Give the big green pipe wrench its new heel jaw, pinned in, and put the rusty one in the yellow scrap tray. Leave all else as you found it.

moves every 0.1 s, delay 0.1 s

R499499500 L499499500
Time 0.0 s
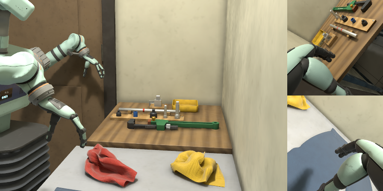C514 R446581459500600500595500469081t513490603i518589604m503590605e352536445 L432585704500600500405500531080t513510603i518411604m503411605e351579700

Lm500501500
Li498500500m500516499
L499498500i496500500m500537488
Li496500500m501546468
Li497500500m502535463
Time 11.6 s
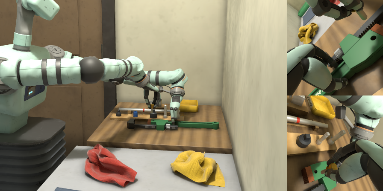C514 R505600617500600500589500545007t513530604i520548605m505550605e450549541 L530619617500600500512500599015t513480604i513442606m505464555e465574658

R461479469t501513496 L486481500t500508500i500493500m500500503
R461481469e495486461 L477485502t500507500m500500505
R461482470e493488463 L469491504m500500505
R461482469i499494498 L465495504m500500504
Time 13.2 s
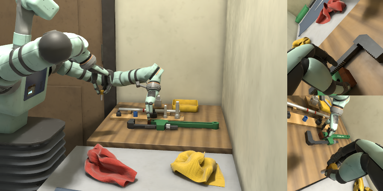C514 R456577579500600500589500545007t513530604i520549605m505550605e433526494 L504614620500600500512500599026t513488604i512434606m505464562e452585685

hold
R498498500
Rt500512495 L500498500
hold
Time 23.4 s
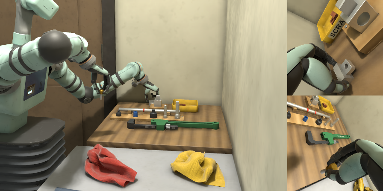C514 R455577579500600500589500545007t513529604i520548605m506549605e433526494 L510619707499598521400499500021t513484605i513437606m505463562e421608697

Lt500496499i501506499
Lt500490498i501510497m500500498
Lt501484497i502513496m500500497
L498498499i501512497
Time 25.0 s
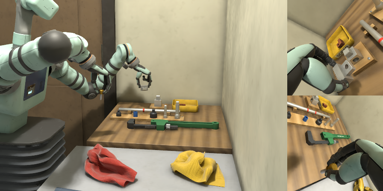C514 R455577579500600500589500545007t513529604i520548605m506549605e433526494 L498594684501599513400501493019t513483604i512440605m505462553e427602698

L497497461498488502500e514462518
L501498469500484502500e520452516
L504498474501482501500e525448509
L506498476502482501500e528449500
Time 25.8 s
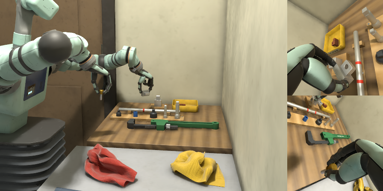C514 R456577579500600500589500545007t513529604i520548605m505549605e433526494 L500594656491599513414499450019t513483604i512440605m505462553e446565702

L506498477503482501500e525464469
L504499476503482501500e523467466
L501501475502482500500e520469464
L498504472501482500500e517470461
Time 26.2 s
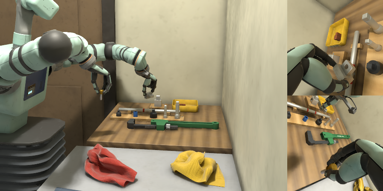C514 R455577579500600500589500545007t513529604i520548605m505549605e433525494 L503594646485598514431500428019t513483604i512440605m505462553e457548689

L494506469499482500500e513460455
L490508468499482499500e508453448
L487509469499482498500
L485510471499482497500e497460438
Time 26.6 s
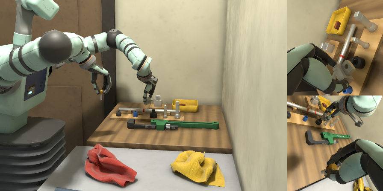C514 R456577579500600500589500545007t513529604i520548605m505549605e433525494 L501599633481598509454500411019t513483604i512440605m505462553e462531669

L486515476499483497500e495471438
L490517482499484497500e495486448
L494521489499487497500e498500462
L497523496499490497500e501508473
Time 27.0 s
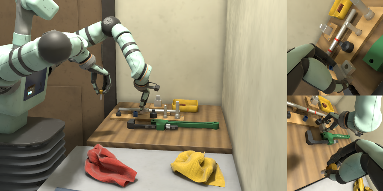C514 R455577578500600500589500545007t513529604i520548605m505549605e433525494 L496606622484599504478500402019t513483604i512440605m505462553e460518644

L498514500499494498500e501506486
Re502505499 L498503501
hold
hold
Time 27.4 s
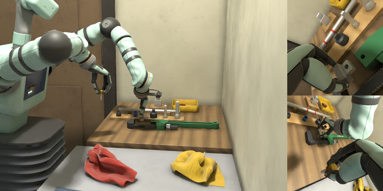C514 R456577579500600500589500545007t513529604i520548605m505549605e433526494 L495612621487599501488500401019t513483604i512440605m505462553e460519637

hold
hold
L499499501
hold
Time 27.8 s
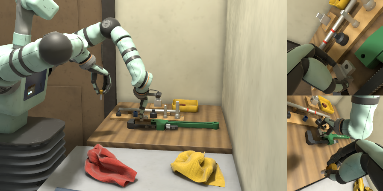C514 R455577579500600500589500545007t513529604i520548605m505549605e434527494 L495613621487599501488500401019t513483604i512440605m505462553e460519637

hold
L499498501
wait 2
L502508501500500499500
Rt500512496i499495498m499491495 L505518502500501498500
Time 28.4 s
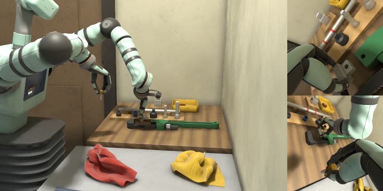C514 R455577579500600500589500545007t513529604i520548605m505549605e434527494 L496613621487599501488500401019t513483604i512440605m505462553e460519637

L505516502
L503509500
L502503500t500486497
L502499500
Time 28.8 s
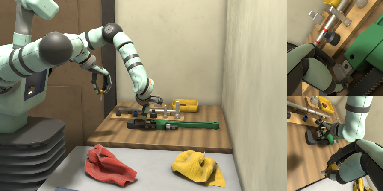C514 R456577579500600500589500545007t513529604i520548605m504549604e434527494 L498620621488599502487500401019t512483604i512440605m505462553e462525636

L504499500
L506500500
L507499499
L508499499
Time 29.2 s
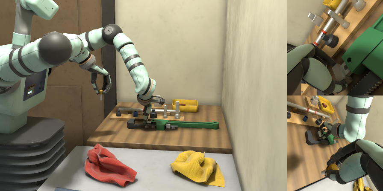C514 R455577579500600500589500545007t513529604i520548605m504549604e434527494 L500620621488599502487500401019t511483604i512440605m505462553e462526636

L508499500
L507498500
L504498500
L501499500
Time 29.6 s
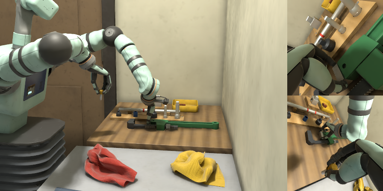C514 R455577579500600500589500545007t513529604i520548605m504549604e434527494 L504619620488599502487500401019t511483604i512440605m505462553e463528635

hold
hold
L499499500t501493499i501507499
L498498500t499500500i500500501
Lt500501500i500499500
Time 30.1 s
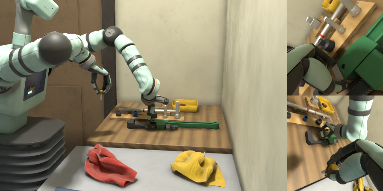C514 R455577579500600500589500545007t513529604i520548605m504549604e434527494 L504619620488599502487500401020t511483604i512439605m505462553e463528635

L498496501t500502500i500499500
L498487501t500502500i500498499
L499477501500503499500t500503500i500498500
L499467500500513499500i500496500
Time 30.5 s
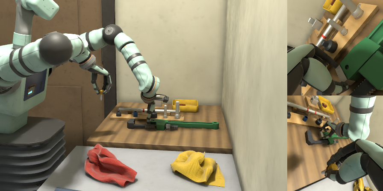C514 R456577579500600500589500545007t513529604i520548605m504549604e434527494 L503616620488599501486500401023t511486604i512437605m505462553e463526636

L498460501500523499500t501501500m500501504
Rt499512496m501492496 L500461507499527499500t502500500i501498500m500502506
L502467512499528499500m500501506
L503478513500528499500m500500505
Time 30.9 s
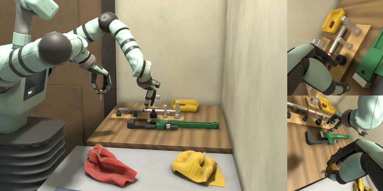C514 R455577578500600500589500545007t512529604i520548605m505549605e434527494 L504600622492600504454500411026t512488604i512434606m505464557e458513644

R502500503 L503488513500528499500m500499504
R515505513500500499500 L503493513499528500500e497505544
R528510524 L504493515499528500500e497512550
R535513530 L505495518499527499500
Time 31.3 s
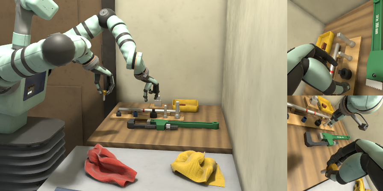C514 R460578582500600500589500545007t511529604i520547605m506550605e436527496 L506595628495600507421500439026t512487604i513434606m505463562e455510661

R536514531500500498500t501511496i499495498 L504496519498527499500
R535514530 L504496519498528500500
R535513530500500498500 L504496519499528499500
R535514530500500498500 L504496518499528499500
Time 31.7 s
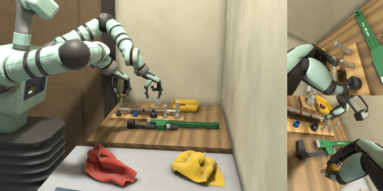C514 R476585595501600499589499545007t511529604i520547605m506550605e444533509 L509594636498600506403500477026t512487604i513434606m505463562e450515682

R535514529500500497500 L505496518499528499500
R536514529t502512497m499491495 L504497516499528500500
R536514529 L503497513499528500500
R535515528500500498500 L502498510499528500500
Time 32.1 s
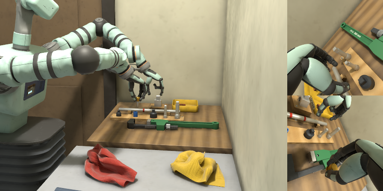C514 R492592609503600499589498545007t512529604i520547605m505550605e449539525 L511593644501600505402500519026t512487604i513434606m505463562e442521697

R532516527500500497500 L501498507499529500500
R525520521 L500498505499529501500
R516524513501500498500 L501498505500529501500
R507525506 L501498505500529501500
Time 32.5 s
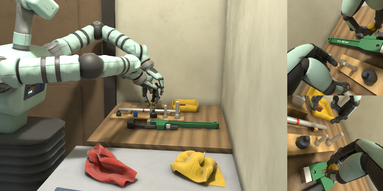C514 R505601619504600498589497545007t512529604i520547605m505550605e450547541 L512593647502600502419500558026t512487604i513434606m505463562e438525703

R502523502 L501498505499529500500
R500513500e500515503 L500498505499528500500
R499503499 L500498506499528501500
L500498505499529501500
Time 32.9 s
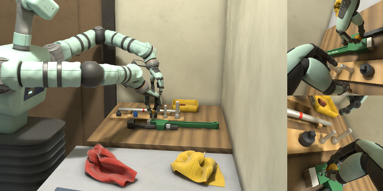C514 R507609620505600499589496545007t512529604i520547605m505550605e450554544 L513593650502600501450500587026t512487604i513434606m505463562e439532705

L500498504499527500500
L500498503499517500500e511514493
L499498500
R498498499
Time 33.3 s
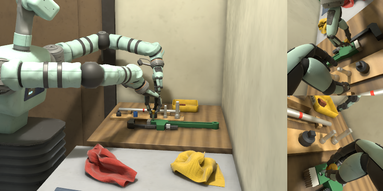C514 R507609620505600499589496545007t512529604i520547605m505550605e450554544 L514593652501600499480501598026t512487604i513434606m505463562e444538703

Rt502512496
hold
hold
R499499499
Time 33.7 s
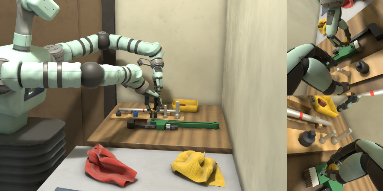C514 R507609620506600499589496545007t513529604i520548605m505550605e450554544 L514593652501600499479501598026t512487604i513434606m505463562e444538703

R500499499 L499498498501500500500
hold
hold
R498498499 L498498499
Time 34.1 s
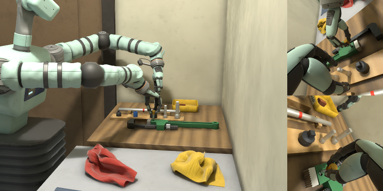C514 R507609620505600499589496545007t513529604i520548605m505550605e450554544 L514593652501600500479500598026t512487604i513434606m505463562e444538702

hold
R499499499
R500500499
R500501498500500499500
R499502498
R498502499
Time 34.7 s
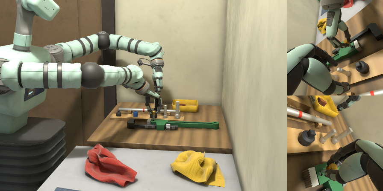C514 R508610620506600499589495545007t513529604i520548605m505550605e450555544 L514593652501600500479500598026t512487604i513434606m505463562e444538702

R498502499
R498503499
hold
hold
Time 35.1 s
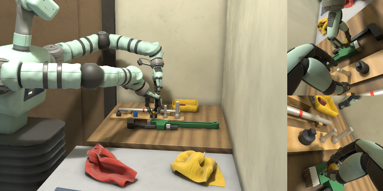C514 R508611620507600499589495545007t513529604i520547604m505549604e450555544 L514593652501600500479500598026t512487604i513434606m505463562e444538702

R499497499m499492497
R499492499
R499492499
R498494499
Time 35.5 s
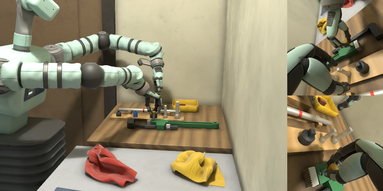C514 R508610620506600499589495545007t513529604i520547605m504549604e450555544 L514593652501600500479500598026t512487604i513434606m505463562e444538702

hold
R498498499
hold
R498501499500500501500
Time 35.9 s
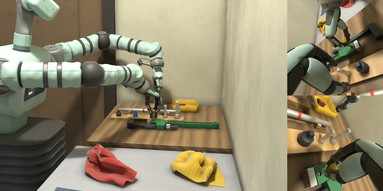C514 R508609620506600499589495545007t513529604i520547605m504549604e450554544 L514593652501600500479500598026t512487604i513434606m505463562e444538702

R497502498501499502500
R497502498
R498502499
R499503499
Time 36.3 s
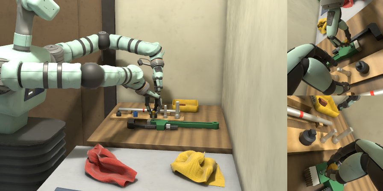C514 R507610620505600499589496546007t513529604i520547605m504549604e450555543 L514593652501600500479500598026t512487604i513434606m505463562e444538702

R499502499
R498501499
hold
hold
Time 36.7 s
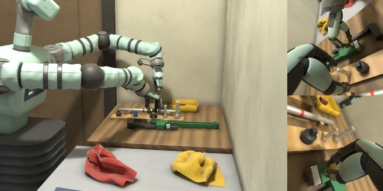C514 R507611620504600499589496546007t513529604i520547605m504549604e450556544 L514593652501600500479500598026t512487604i513434606m505463562e444538702

hold
hold
R498501499
R498505499501501500500
R498506499
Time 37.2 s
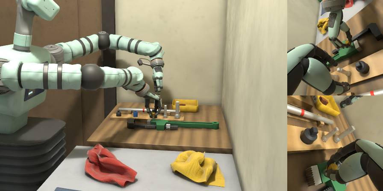C514 R507612620505600499589496546007t513529604i520548605m504549604e450556544 L514593652501600500479500598026t512487604i513434606m505463562e444538702

R498506499t500509497i499496499m500495498
Rt500503499i500499499m500498499
R498500500t500499500i500501500m500501500
Rt500499500i500501500
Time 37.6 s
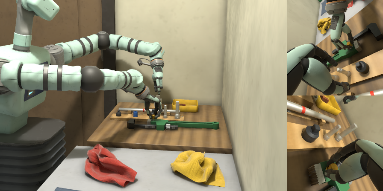C514 R507614620505600500589496545007t513529604i520548605m504549604e450558544 L514593652501600500479500598026t512487604i513434606m505463562e444538702

R498498499t500498500i500502500m500502500
R498497499500500499500t500498500i500502500m500503500
R498495499t500494500i500506500m500507501
R498489499t500494500i500507500m501509501
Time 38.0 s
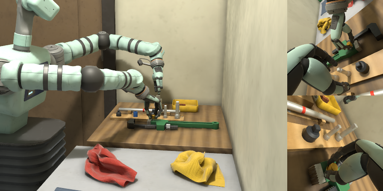C514 R507614620505600500589496545012t513527604i520550605m504551604e450557544 L514593652501600500479500598026t512487604i513434606m505463562e444538702

R499483499500500501500
R500483499500500503500m501502500
R500486498500500504500t500504500i500499501m501497500
R499490498500500503500t500506500i500497501m501495500
